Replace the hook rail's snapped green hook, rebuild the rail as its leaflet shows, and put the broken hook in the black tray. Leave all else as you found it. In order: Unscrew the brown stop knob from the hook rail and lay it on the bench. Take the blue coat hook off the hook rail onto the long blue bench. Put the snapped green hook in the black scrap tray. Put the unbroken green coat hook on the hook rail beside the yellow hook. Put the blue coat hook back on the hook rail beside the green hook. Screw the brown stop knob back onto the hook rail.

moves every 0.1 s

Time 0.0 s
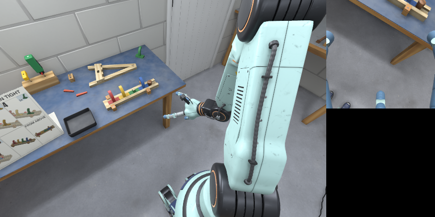C555 R515655357439565545572520567142t500418647i571541647m429541647e544528318

hold
B502502500
B508507500
B516513500
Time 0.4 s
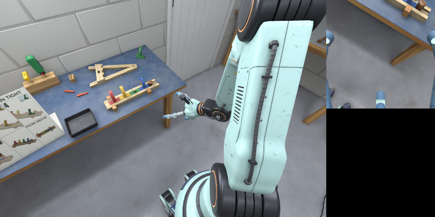C555 R515655357439565545571520567142t500418647i571541647m429541647e544528318

B524519500
B531524500
B536529499
B539532499
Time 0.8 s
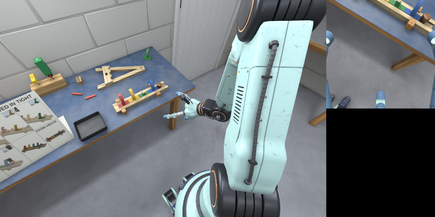C555 R515655356439565545571520567142t500418647i571541647m429541647e547528317

B541533500
B542534500
B541533499
B538531499
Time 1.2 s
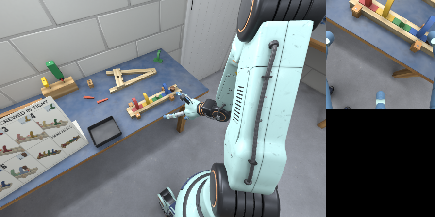C555 R516655356439565545572520567142t500418647i571541647m429541647e547528317

B534528500
B529523500
B522518500
B515512500
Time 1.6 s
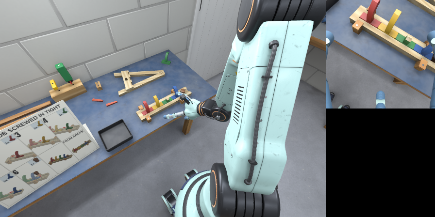C555 R516656356439566545572520567142t500418647i571541647m429541647e546528317

B507506500
hold
hold
hold
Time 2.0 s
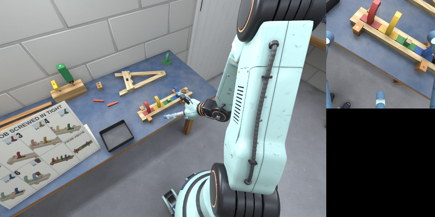C555 R515655357439565545572520567142t500418647i571541647m429541647e544528318

hold
hold
hold
hold
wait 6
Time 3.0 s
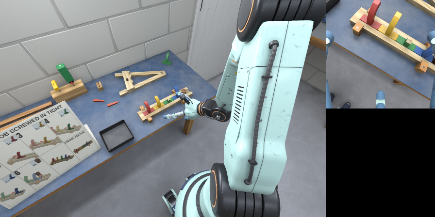C555 R515655357439565545572520567142t500418647i571541647m429541647e544528318

R501500504498502500500t500502500i498499500m502499500
R503500508496504501500t500512500i490494500m510494500
R504499511493506501500i490494500m510494500
R505499514491508501500t500510499i491495499m509495499
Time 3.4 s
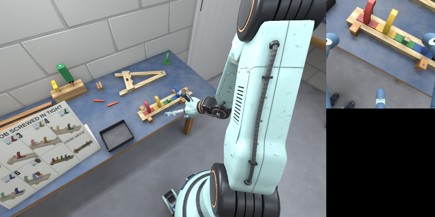C555 R517655359441568544575525561128t500428647i562536647m438536647e544527317

R504499516491508501500t500507499i491495499m509495499
R505500517491509501500t500506500i490495500m510495500
R505500516491510501500t500506500i489494500m511494500
R505499515491510501500t500506500i489494500m511494500
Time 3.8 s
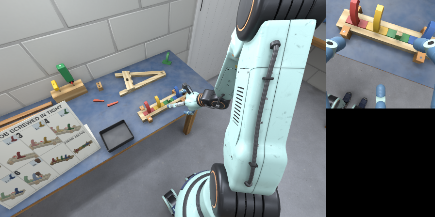C555 R519655367446573542582534546106t500436647i552530647m448530647e543526316

R505499515491509501500t500507500i490494500m510494500
R505499515491510501500t500508500i490494500m510494500
R504500515492510501500t500508500i490494500m510494500
R504500515492510500500t500509500i490494500m510494500
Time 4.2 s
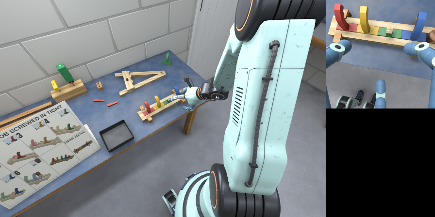C555 R521655373450577539587541529082t500445646i540523647m460523647e542526316

R505500515492510500500t500509500i490494500m510494500
R505499515492511500500t500511500i490494500m510494500
R504500514492511500500t500512500i490494500m510494500
R504500514493511501500t500512500i496497500m504497500
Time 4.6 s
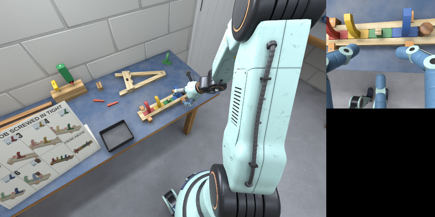C555 R523656379456582536590544509056t500458647i528516647m472516647e541527316

R504500514493511501500t500512500i496498500m504498500
R504500514493511500500t500505500i499499500m501499500
R504500514493511500500t500507498i487493496m513493496
R505501514494512500500t500504500i499499500m501499500
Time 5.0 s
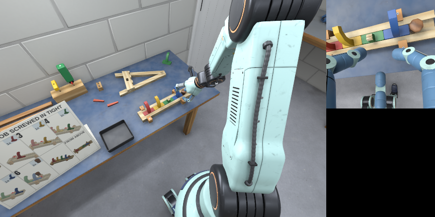C555 R525656385461586534589544489041t500468646i523513646m477513646e540528318

R504501514494512500500t500509498i490494496m510494496
R504500514494512500500t500518494i482490490m518490490
R504500514494512500500t500500501i504503501m496503501
R504501513495512501500
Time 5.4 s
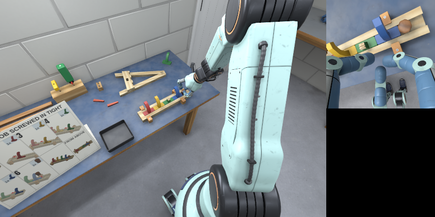C555 R527656392468589532585542469011t500482643i510506640m490506640e540530320

R504501513495512501500
R504501514495512500500
R504502513495512500500
R503502513495512501500
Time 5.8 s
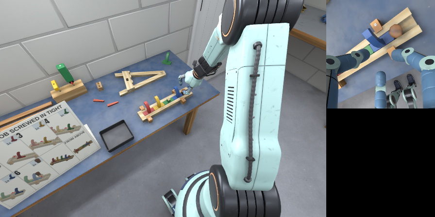C555 R530657397473591530578540451039t500472647i524514646m476514646e539532323

R503501513496512501500
R504502513496513500500
R504503513496513500500
R503503513496512500500
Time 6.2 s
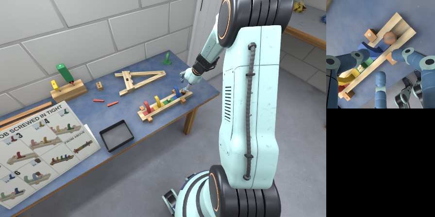C555 R531658403478593529566536434039t500472647i524514646m476514646e539535326

R503504513496512500500
R503505512496511500500
R503507509497509500500
R502507506498506500500
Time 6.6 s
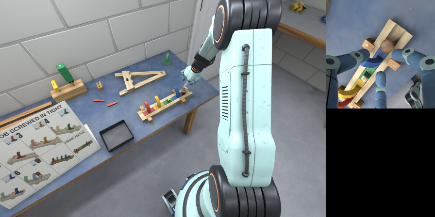C555 R533661408482595526554532422039t500472647i524514646m476514646e538539329

R501504502499503500500
hold
R500500500
hold
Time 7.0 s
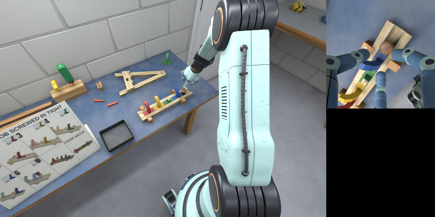C555 R533662409483595526552531421039t500472647i524514646m476514646e538540330

R500502500
R499511501
R497521502
R497527503
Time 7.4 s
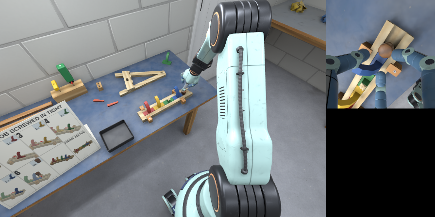C555 R532668409483595526552531421039t500472647i524514646m476514646e538543333

R497528503499499500500
R498524502
R499520501
R500517501
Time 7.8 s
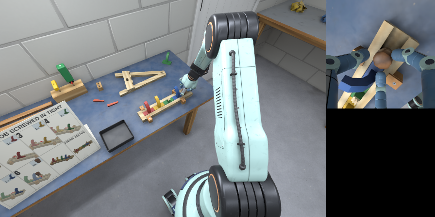C555 R532678410483595525553530421039t500472647i524514646m476514646e538551338

R500515500
R500509500
hold
R500501500m499500501
hold
Rt500505500i497498501m503498501
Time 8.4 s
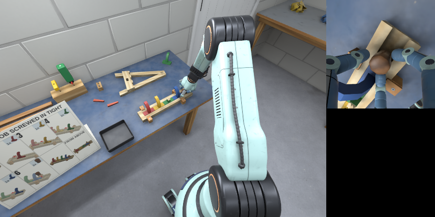C555 R532681410482595525553530421039t500472647i524514646m477513646e538553340

R499501500500501500500
R499501500501502500500t500505500i496498500m503498501
R499502500501502500500t500501500i495497500m504498500
Ri499499499m504497500
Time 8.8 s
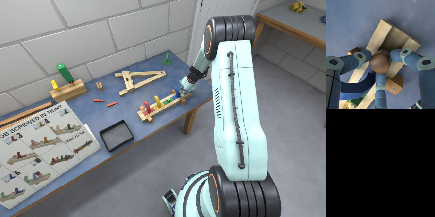C555 R532681410483595526551531420033t500476647i521512647m479513647e538553340

Rt500500499m504497500
R500502501500496500500t500503499i497498499m500499500
R500501502501478500500t500510497i488494496m506496497
R501501503502459501500t500516494i480489491m514493493
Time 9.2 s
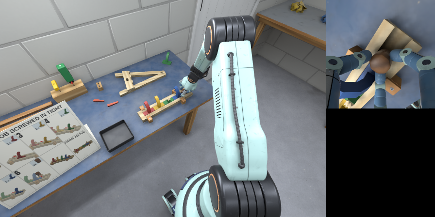C555 R532681410479595523562531428030t500477647i521513647m481510646e539554340

R501501503501448502500t500518492i476485487m521490489
R500501503501444502500i480481487m522493488
R499501503501442503500i484477488m524496488
R498500503500442503500i489474490m525500489
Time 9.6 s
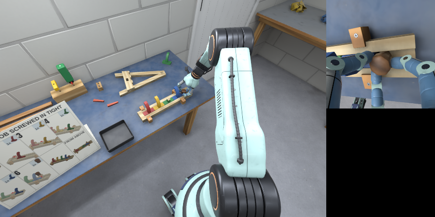C555 R532682410466594501594534497027t500479646i511520644m479503645e544564345

R498500503500442502500i491471490m526502489
R497500503500442501500i491470490m526503489
R495500504500442500500
R494500504501442500500i488471489m524501490
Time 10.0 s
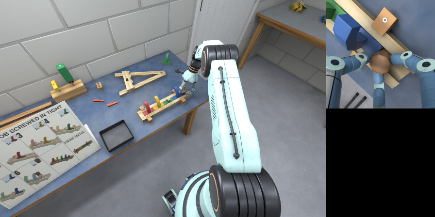C555 R532681410478594474562534570027t500478647i518515646m482508645e541580350

R493501502501443500500
R493501501502444500500i481481488m522498490
R493501501502446500500i476493489m521496490
R493501502502452501500i477504492m521493489
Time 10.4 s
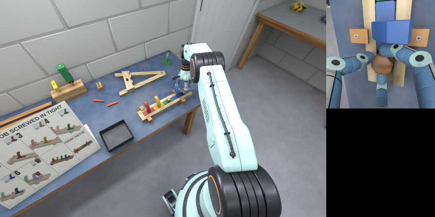C555 R532681410504595468488532594026t500481646i522494643m483512645e533585351

R493501502501471501500i477508493m520492490
Ri476509493
Ri475508492m522492489
hold
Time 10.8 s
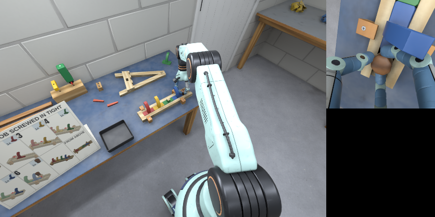C555 R532681410510595469466532588026t500481646i521497644m481510645e531584351

Rt500510495i481504493m517494492
Rt500503499i494501499m507498498
Rt500499500i501500500m500501500
R495501501501500499500t500497500i503502500m498502500
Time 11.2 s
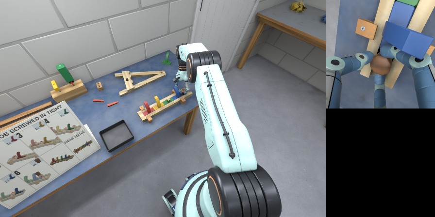C555 R532681410510595469466532588028t500478647i521495645m480509646e531584351

R496501501501505499500t500496499i505504500m497504500
R497500501499520499500t500494499i509513501m495505500
R500498501497536498500t500494500i506516502m495506501
R503498501495548499500t500496501i502512502m495505501
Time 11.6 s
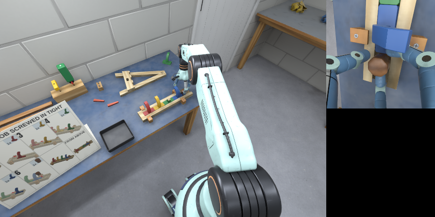C555 R531681410502594466494534594041t500472646i527505645m475515646e534588351

R503498500495555501500t500499501i498508501m499501501
R503497500496557502500m502498500
R503497499497557502500i498502500
R503498498499558502500i499501500
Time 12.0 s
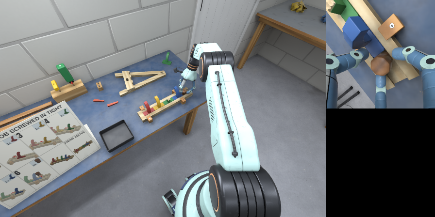C555 R531680410472592471565540565043t500471647i526513646m474515647e543583351

R502499497500558501500
R502500497500558499500
R502501497500557497500
R501501496499557496500
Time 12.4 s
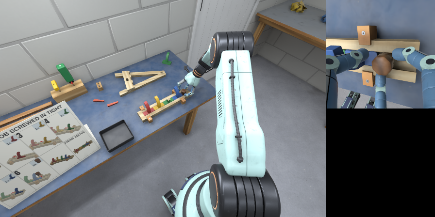C555 R531680410461592503592539490042t500471647i525514646m475515647e546563345

R499502496498556495500
R499502497497553494500
R498502499497546495500
R498501500499527497500
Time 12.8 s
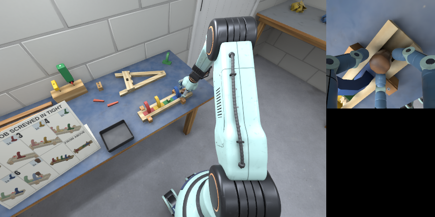C555 R532681410480595524558531425042t500471647i525514646m475515646e539554340

R499501501500509499500
R500501501
Rm499499501
R499501501t500505500i495498500m504497501
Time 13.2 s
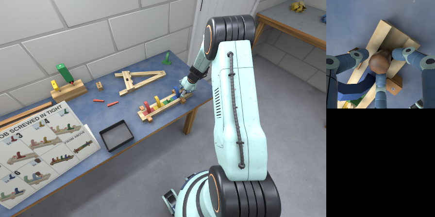C555 R532681410483595525552531420041t500471647i525514646m476515646e538553340

Ri491496501m508495501
R499501501500500500500t500506500i496498500m504497500
R499502502500501500500t500503500i495497500m505496500
R499502502500501500500t500504499i495497498m502498499
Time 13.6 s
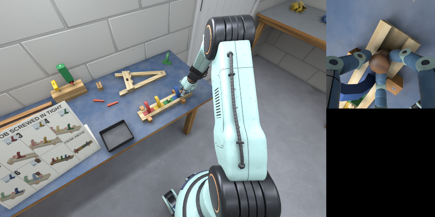C555 R532681410483595525551531420031t500476647i520512647m481512647e538553339

Rt500507497i489494495m507495497
R499501501500495500500t500512495i484491492m512492494
R500501501501477500500t500513494i484490491m514492493
R500501502502458501500t500512495
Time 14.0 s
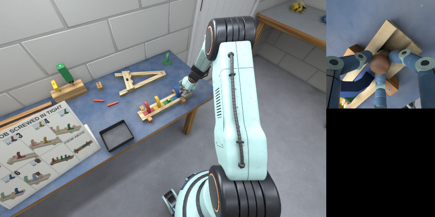C555 R532681410478595521568531434028t500478646i519512646m482511646e539554340

R500501503502448502500t500509496i487490494m511495495
R500500503501444503500t500508497i489491495m509495496
R499501504500442503500t500509496i488490494m511494495
R498501504500443502500t500510495i486488492m513493494
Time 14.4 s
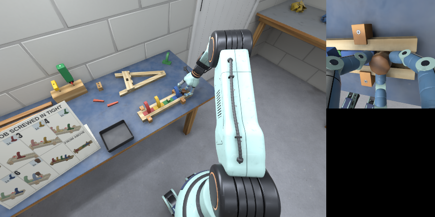C555 R532681410466594496594534507029t500478646i519513646m481511646e544564345

R497501503501442502500t500511495i486488492m515493493
R496501503500442501500
R495501503500442500500i487488493
R495501502501443500500
